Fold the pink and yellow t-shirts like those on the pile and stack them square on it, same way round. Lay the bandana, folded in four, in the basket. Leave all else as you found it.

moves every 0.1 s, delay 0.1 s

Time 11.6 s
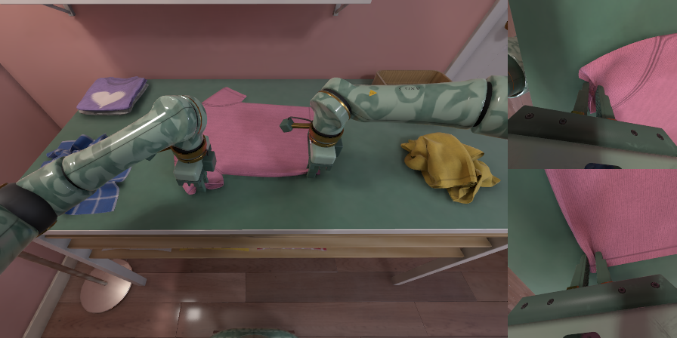C551 R541613336500600501511499599010e599537298 L471613325500600500511500599009e410574289 E500552

R500503498499500500497 L500502499500500500497
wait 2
R500502498
L500503499
hold
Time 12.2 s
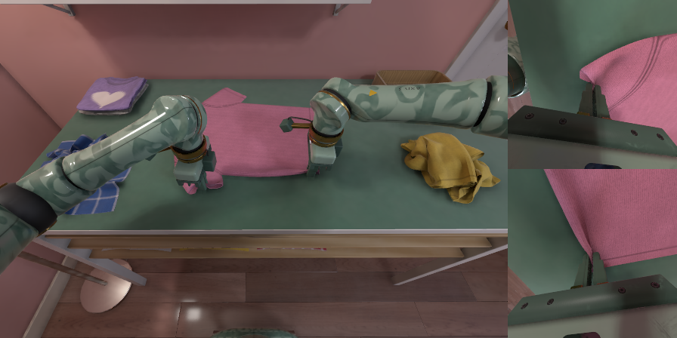C551 R541613336500600501511499599005e599537298 L471613325500600501511499599003e410574289 E500552

R500503498 L499502499
hold
hold
hold
L500503499
hold
hold
L500502499
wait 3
R500502498
hold
hold
R501503499 L500503499
hold
L500502499
hold
hold
L500503499
hold
hold
L500502499
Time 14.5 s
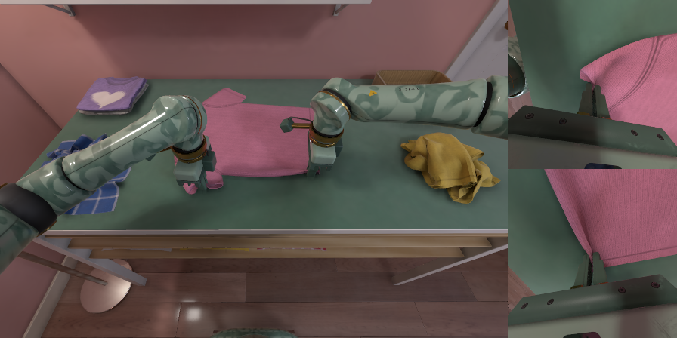C551 R541613336500600501511500599005e600537298 L471613325500600501511499599003e410574289 E500552

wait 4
L500503499
hold
hold
L500502499
hold
hold
L500503499
hold
hold
L500502499
hold
hold
hold
L500503499
hold
hold
hold
L500502499
hold
hold
hold
L500503499
hold
hold
hold
